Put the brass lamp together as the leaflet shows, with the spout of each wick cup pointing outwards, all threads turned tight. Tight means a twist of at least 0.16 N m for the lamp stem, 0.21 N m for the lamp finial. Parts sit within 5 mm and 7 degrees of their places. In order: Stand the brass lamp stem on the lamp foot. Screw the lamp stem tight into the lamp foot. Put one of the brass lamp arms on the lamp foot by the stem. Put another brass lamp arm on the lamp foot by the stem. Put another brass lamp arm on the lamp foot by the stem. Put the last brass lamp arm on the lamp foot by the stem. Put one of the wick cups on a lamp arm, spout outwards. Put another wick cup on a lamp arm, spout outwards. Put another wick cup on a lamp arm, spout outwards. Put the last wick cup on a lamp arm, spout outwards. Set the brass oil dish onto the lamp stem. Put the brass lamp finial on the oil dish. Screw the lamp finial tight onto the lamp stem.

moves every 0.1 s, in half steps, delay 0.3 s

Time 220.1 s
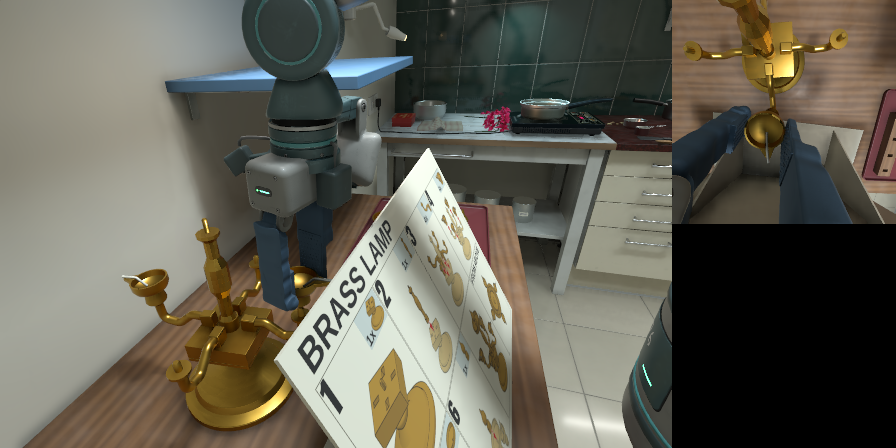C527 R491563335496600502554501584042e569440326

R501512502
R501512502
R499508503
R501504502
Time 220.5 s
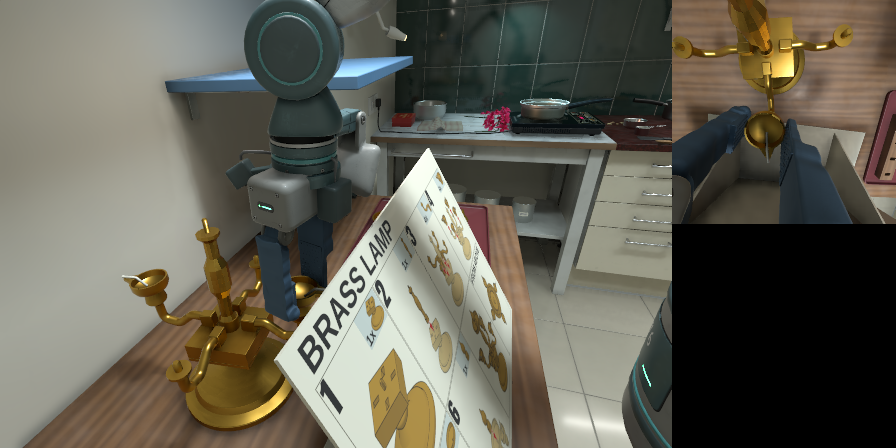C527 R491566335496600503554500584042e567441326

R501500502
hold
hold
hold
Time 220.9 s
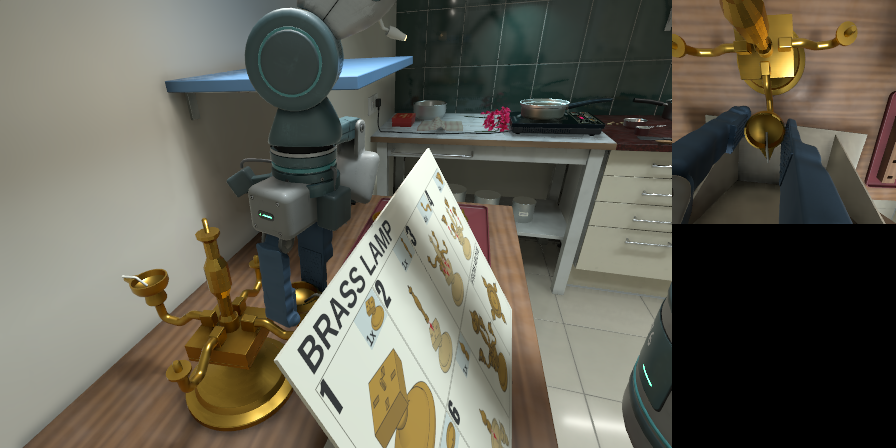C527 R491568335496600502554500584042e566442327

R501498502500502500514
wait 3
R504498500
hold
hold
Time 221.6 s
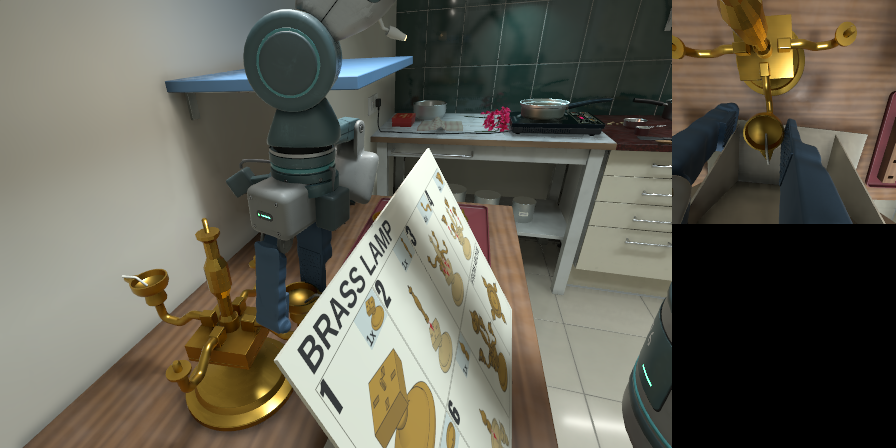C527 R490568336496600502554500584056e566442327

hold
R504496502
R505494504
R508486505
R509474506
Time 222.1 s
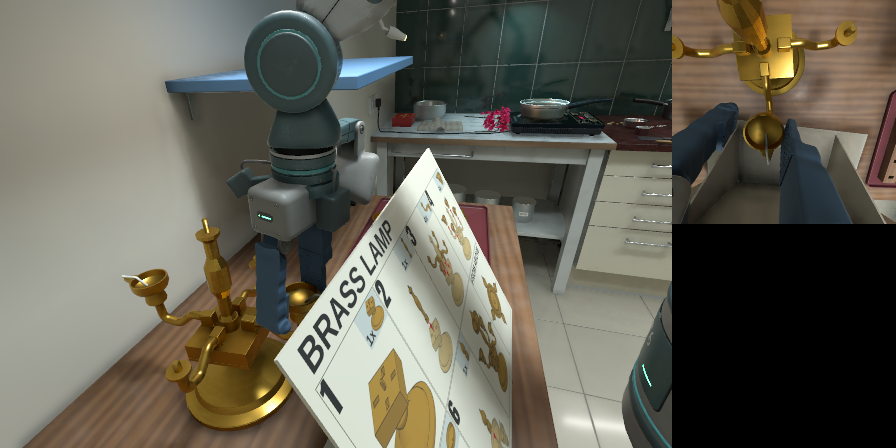C527 R491568336496600502554500584056e566442327

R512456511501502502500
R516440518501504502500
R529430534504512502500
R541426552505518504500
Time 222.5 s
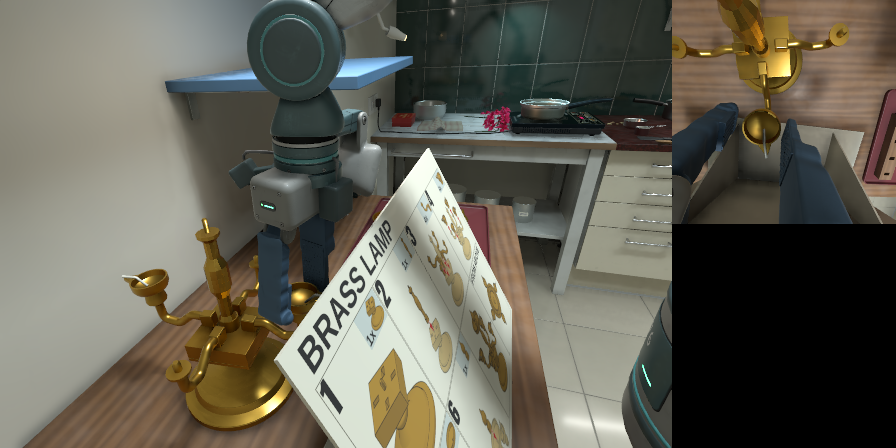C527 R492562337495600503555500584056e569440327

R550426565506520505500
R555428573508522507500
R556432575509522505500
R557434580508520503500
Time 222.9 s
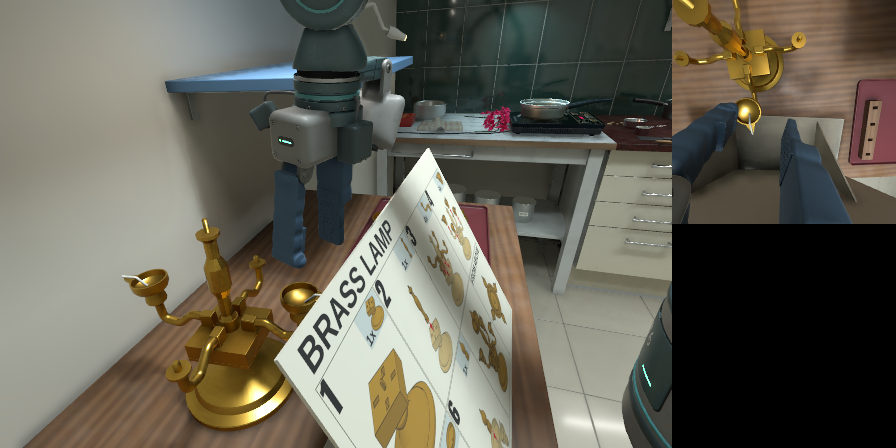C527 R499549346493600506563500577056e581432329

R560440581508518503500
R569448581509520503500
R574458579509522502500
R579468580508524499500
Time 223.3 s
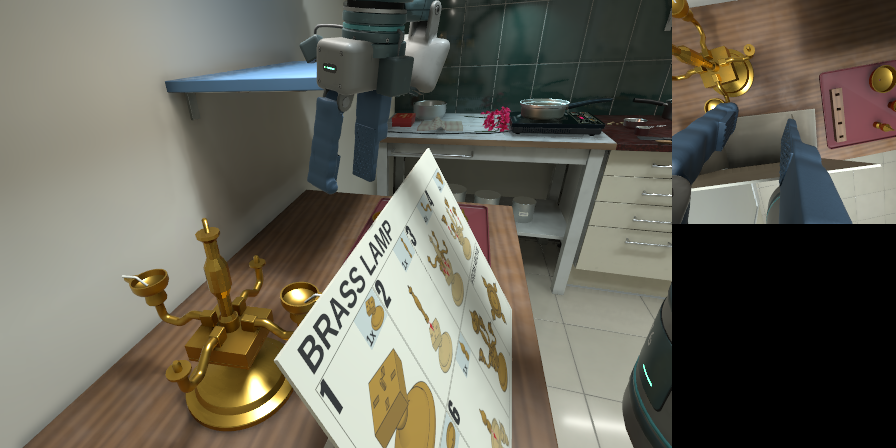C527 R510536362490599513574499567056e596425331

R577484583508528499500
R573500587507534500500
R565520590506540499500
R558534592505544498500
